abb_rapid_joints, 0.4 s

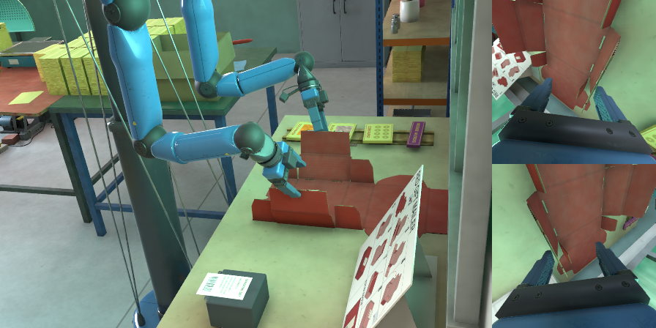R joints 10 -9 114 34 -89 0, 444 -153 170, 33 51 -79, 0 84 55, 80. L joints 11 -9 114 35 -89 0, 444 156 170, 33 -52 -79, 0 84 -55, 80. Torso joints 799. Base. Camera 819 -1398 925, -34 82 -47, 94 32 -12
T_ROB_R: MoveAbsJ [10.1,-9.1,114.4,34.4,-88.9,0.1], vmax, fine, tool0;
T_ROB_R: g_MoveTo 79.7;
T_ROB_L: MoveAbsJ [10.8,-8.8,114.1,34.7,-89.5,-0.4], vmax, fine, tool0;
T_ROB_L: g_MoveTo 80.0;
Set_torso [798.7];
Set_base [0.0,0.0,0.0];

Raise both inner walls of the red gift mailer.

T_ROB_R: MoveAbsJ [13.6,-6.7,114.8,31.5,-98.7,-11.9], vmax, fine, tool0;
T_ROB_R: g_MoveTo 93.7;
T_ROB_L: MoveAbsJ [14.7,-13.1,120.0,29.3,-92.2,-5.7], vmax, fine, tool0;
T_ROB_L: g_MoveTo 40.0;
